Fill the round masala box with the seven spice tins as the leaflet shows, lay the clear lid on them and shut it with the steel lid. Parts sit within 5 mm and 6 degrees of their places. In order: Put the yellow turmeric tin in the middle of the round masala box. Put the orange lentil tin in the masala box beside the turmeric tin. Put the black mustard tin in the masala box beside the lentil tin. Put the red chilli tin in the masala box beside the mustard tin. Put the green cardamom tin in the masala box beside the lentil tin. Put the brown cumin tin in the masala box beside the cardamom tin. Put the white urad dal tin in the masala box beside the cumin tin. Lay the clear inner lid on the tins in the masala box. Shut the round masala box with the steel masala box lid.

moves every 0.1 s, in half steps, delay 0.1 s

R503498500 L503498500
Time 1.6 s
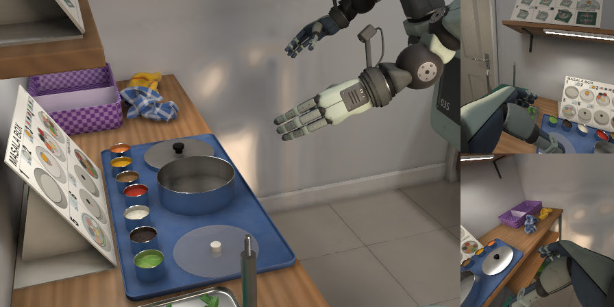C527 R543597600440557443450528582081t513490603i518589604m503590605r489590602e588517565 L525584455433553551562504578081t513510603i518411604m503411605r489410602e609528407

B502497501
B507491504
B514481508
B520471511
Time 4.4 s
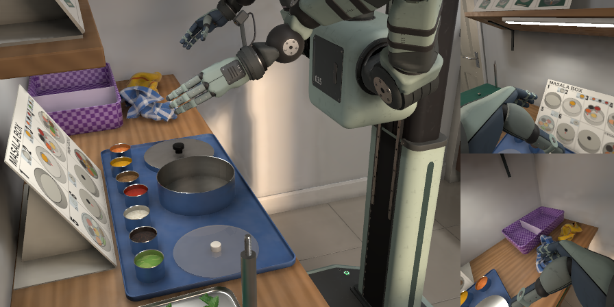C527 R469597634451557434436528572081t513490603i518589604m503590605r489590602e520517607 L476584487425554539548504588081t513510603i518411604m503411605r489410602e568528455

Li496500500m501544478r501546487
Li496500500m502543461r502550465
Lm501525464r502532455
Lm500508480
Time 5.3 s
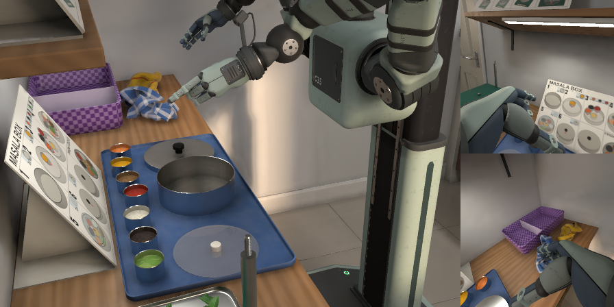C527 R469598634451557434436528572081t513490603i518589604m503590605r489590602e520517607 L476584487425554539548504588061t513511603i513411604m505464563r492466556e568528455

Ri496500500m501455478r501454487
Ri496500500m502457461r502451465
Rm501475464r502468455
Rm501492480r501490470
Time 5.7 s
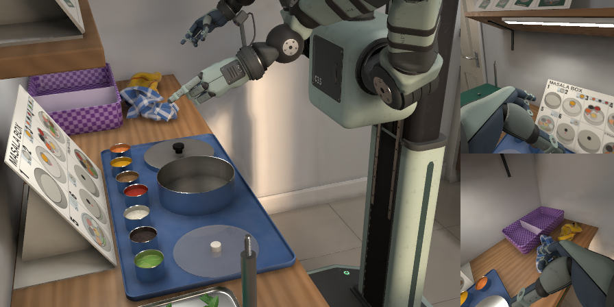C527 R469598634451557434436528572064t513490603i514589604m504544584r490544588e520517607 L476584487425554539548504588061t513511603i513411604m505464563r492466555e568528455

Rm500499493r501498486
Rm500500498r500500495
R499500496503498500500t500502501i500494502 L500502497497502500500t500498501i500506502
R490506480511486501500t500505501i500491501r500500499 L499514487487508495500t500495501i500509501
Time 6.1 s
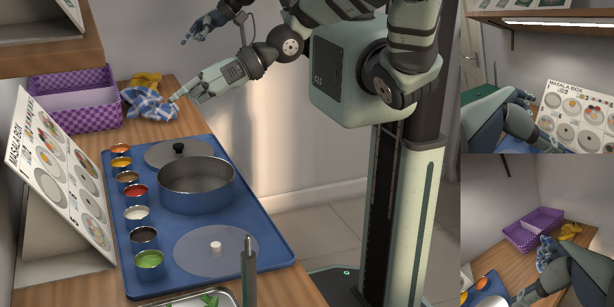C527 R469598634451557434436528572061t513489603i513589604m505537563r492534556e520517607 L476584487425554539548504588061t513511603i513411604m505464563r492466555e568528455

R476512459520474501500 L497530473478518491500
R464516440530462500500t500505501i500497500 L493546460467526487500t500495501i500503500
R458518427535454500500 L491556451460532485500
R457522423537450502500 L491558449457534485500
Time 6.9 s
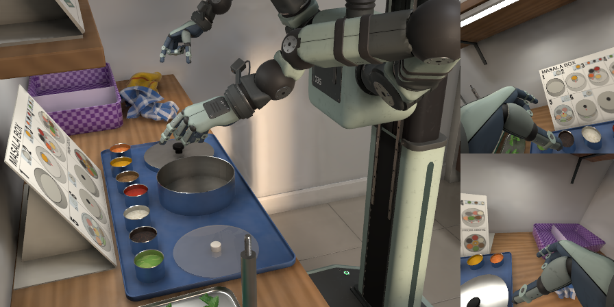C527 R457605610483581444406504534049t513497605i513580605m505537563r492534555e510523590 L474603471450581529578528557049t513503605i513420605m505464563r492466555e573548436

R459522426534450507500t500505501i500491501m500500498r500500499e487522453 L492558453457540491500t500494501i500509501m501500498r500500499
R459522426531450510500t500500499i500501500m500500499r499500500e480528451 L492558453457540491500t500499500i500499500m501500500r500501500
R460524423531448513500t500503500i500498500r500500499e481528458 L491558454456540494500t500498500i500502500m500499500r500501500
R459524426529448514500t500508500i500492500m500500498r500500498e488520473 L492560456458540495500t500492500i500508500m500500498r500500498
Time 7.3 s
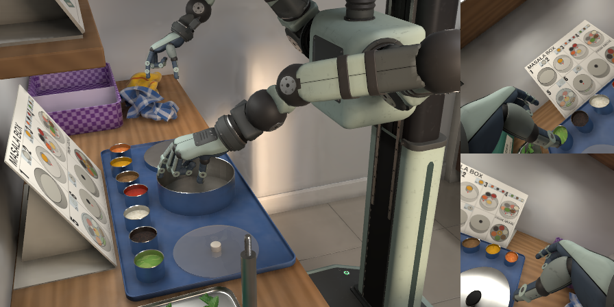C527 R448611595495592461400494497044t513500605i513576606m505537562r491534555e507528580 L473616460464592514592533523043t513499606i513424606m505464562r492466555e574557431

R461524427529448514500t500499499i500502499m500500501r500500501e487522474 L494560454458540495500t500485501i501517500
R462524426528446515500t500497499r500500501e485520481 L495558456459542497500t500503499i500494499m500500501r500500501
R462524426526446517500e485518489 L493552460462540497500m500500502r500500502
R462526426525448518500i500503500e485516498 L496542469470530497500
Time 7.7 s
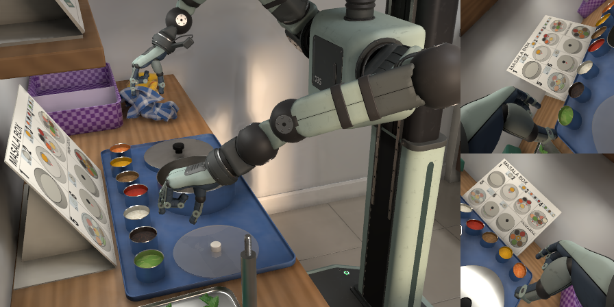C527 R440616579496598480410488457043t513501605i513577605m505537562r491534555e505532574 L471629450469595495594530485031t513491606i513433606m505464561r492466554e572561430

R462524429523448519500e480522493 L497526481480518499500
R462524429523448519500e475526496 L499512493490510501500i500499500
R465524429522448521500e472532490
R464526428520446522500
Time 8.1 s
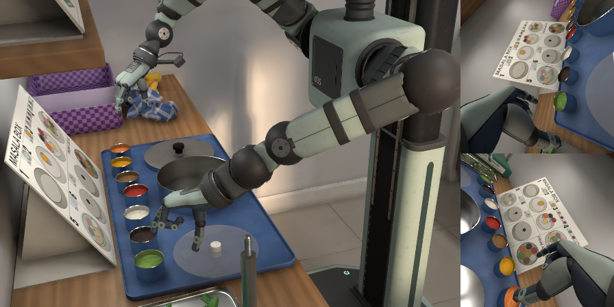C527 R431622563487599495436488425047t513499604i513580605m505537563r491534555e501536573 L470636444469594485591524466047t513501605i513420605m505464562r492466555e569563430

R465526429519446523500
R469530436516450523500 L503498503
R477532448513458520500
R486540470508476512500
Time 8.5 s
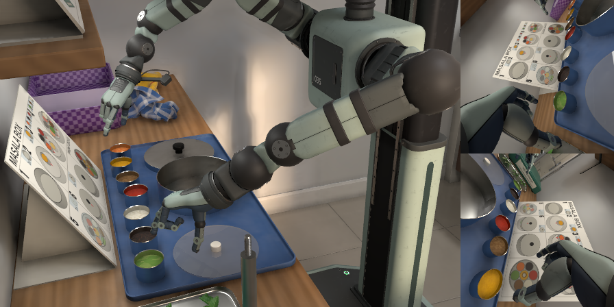C527 R423627548471596501471492405047t513498604i513580605m505537563r491534555e495545569 L470636444469594485591524466047t513502604i513420605m505464562r492466555e569563430

R494544487
R499536499
R501524501499500501500
hold
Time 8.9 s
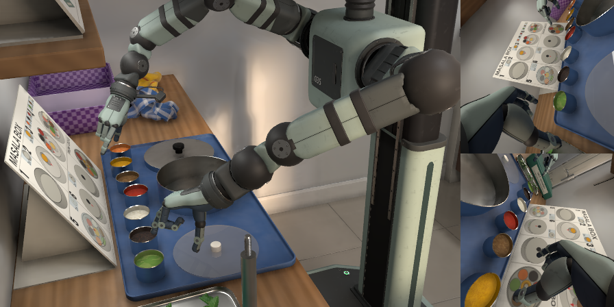C527 R421636543466594501481494402047t513498604i513580605m505537563r491534555e492552567 L470636444469594485591524466047t513502604i513420605m505464562r492466555e569563430

R503502503500500500500
hold
hold
L501498501
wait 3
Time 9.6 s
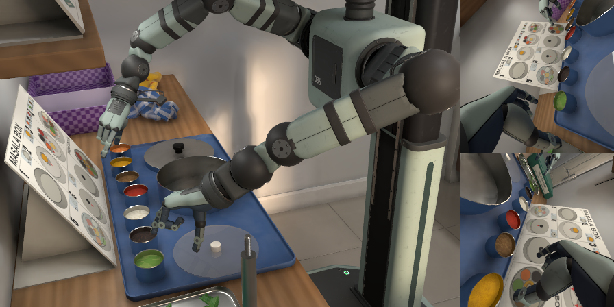C527 R421637543466594501482494402047t513498604i513580605m505537563r491534555e491553567 L470636444469594485591524466047t513502604i513420605m505464562r492466555e569563430

hold
R501498504 L503496503
L504496504
hold
R503498503
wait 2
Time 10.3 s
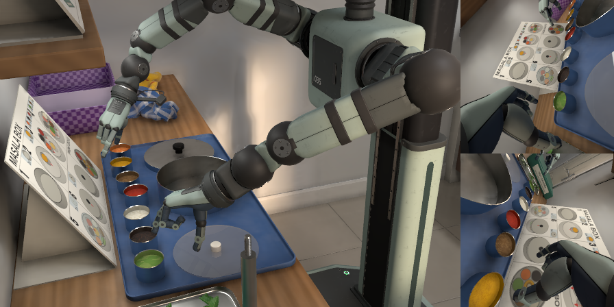C527 R421637544466594501482494402047t513498604i513580605m505537563r491534555e491553567 L471636444469594485591524466047t513502604i513420605m505464562r492466555e569563430

R506498519
R514498542
R516498553
R516498550
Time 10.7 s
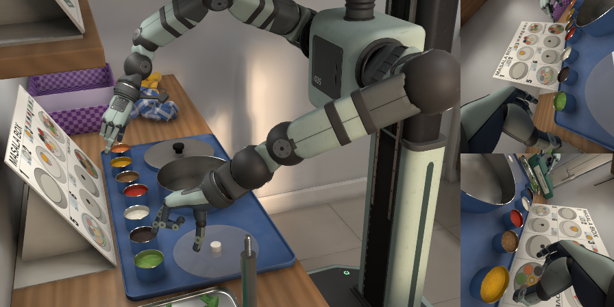C527 R422637549465594501482494402047t513498604i513580605m505537563r491534555e491552569 L471636444469594485591524466047t513502604i513420605m505464562r492466555e569563430

R511500536
hold
hold
L501498501
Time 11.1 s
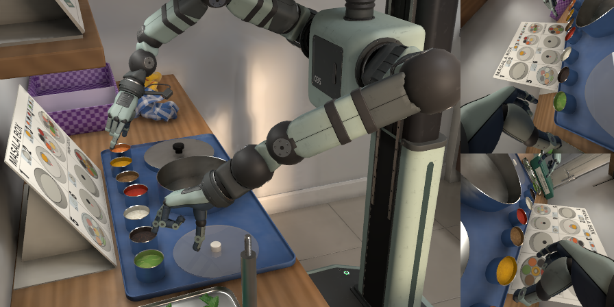C527 R424637555465594501482494402047t513498604i513580605m505537563r491534555e490550572 L471636445469594485591524466047t513502604i513420605m505464562r492466555e569563430

hold
R503498503
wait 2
R501502501
R501516501
R501534501
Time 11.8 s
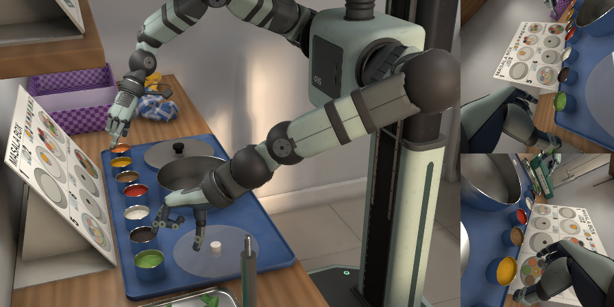C527 R424637554466594501482494402047t513498604i513580605m505537563r491534555e490550572 L471636444469594485591524466047t513502604i513420605m505464562r492466555e569563430

R501548501
R501550501
R503544503
R501534501t500503500i500498500
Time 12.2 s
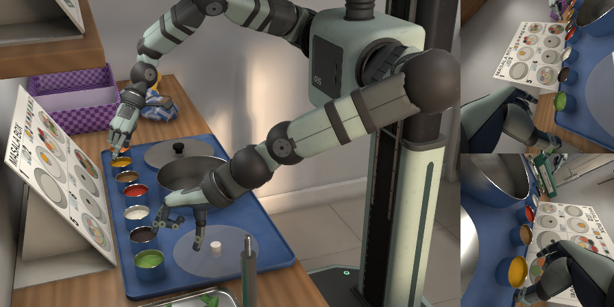C527 R424646554466594501482494402047t513498604i513580605m505537563r491534555e488556572 L471636444469594485591524466047t513502604i513420605m505464562r492466555e569563430

R501530501t500506500i500495500
R501524501t500509500i500492500
R503514503t500506500i500490500
Rt500505500i500495500
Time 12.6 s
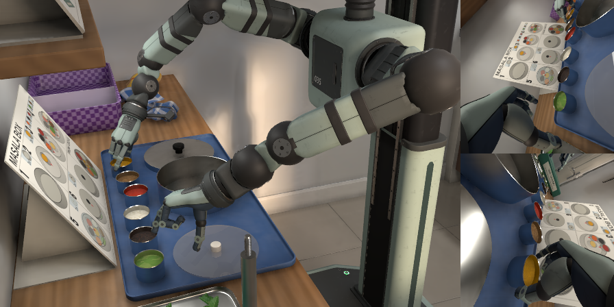C527 R424653554466594501482494402039t513504604i513575605m505537563r491534555e485560572 L471636444469594485591524466047t513502604i513420605m505464562r492466555e569563430

Rt500501500i500499500
R501500501t500506500i500496500m500500499r500500499
Rt501510500i501490500m500500497r500500498
Rt501512500i501488500r500500497
R501496501m500500497
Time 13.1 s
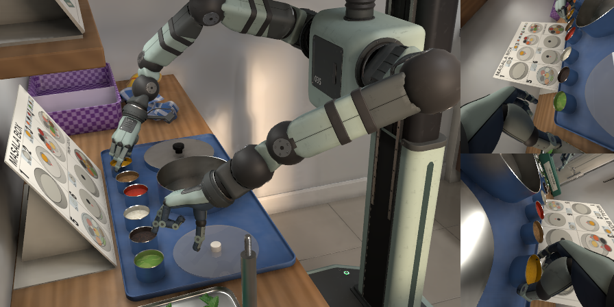C527 R424654554465594501481494402035t513507604i513571605m505537561r491534554e485561572 L471636444469594485591524466047t513502604i513420605m505464562r492466555e569563430

R501478501t501513499i501488499m500500497r500500498
R503454503r500500498
R503428503m500500497r500500498
R507414499
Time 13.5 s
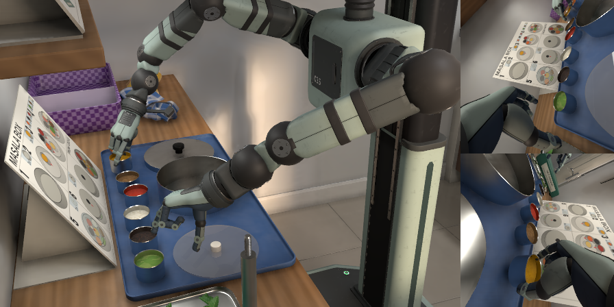C527 R424648555466594501481494402034t513507604i513571605m505537557r491534551e487558572 L471636444469594485591524466047t513502604i513420605m505464562r492466555e569563430

R526420487t500512499m500500498r500501498
R549438474m500500498r500501498e549442480
R574466457e555440483
R589488446m500501498r500501498e553444490
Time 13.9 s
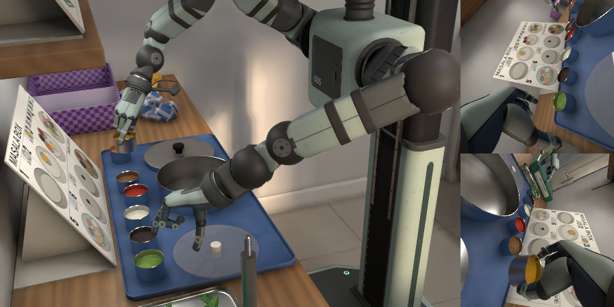C527 R431633550465594501482494402034t513507604i513571605m505537555r491535549e495545569 L471636444469594485591524466047t513502604i513420605m505464562r492466555e570563430

R595498443e551450494
R596500442e548454499
R596502442e545460502
R595500443e541466506
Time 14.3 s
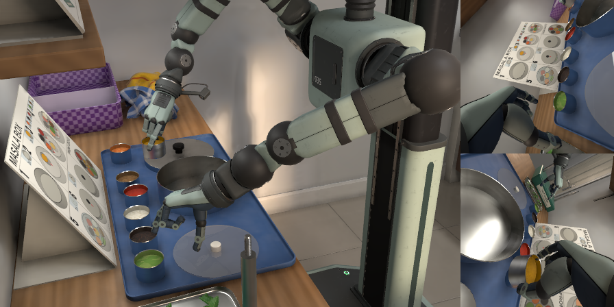C527 R451632538465594500482494402035t513507604i513571605m505538553r491536547e507534568 L471636444469594485591524466047t513502604i513420605m505464562r492466555e569563430

R592500446e534472510
R583500451e524478511
R564504463e511488509
R542506475e498498507
